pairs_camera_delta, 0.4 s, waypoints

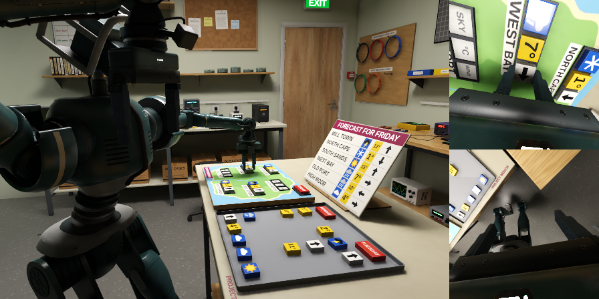R -116 -31 459, 2 98 22, -40 21 -89, 110. L 117 87 1383, 3 98 20, 99 -6 15, 35. Base. Camera 433, -2 -98 -22

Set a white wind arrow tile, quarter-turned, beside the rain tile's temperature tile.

R: position x=+0 y=+0 z=+0 | L: position x=+0 y=+4 z=+2 grip=-8
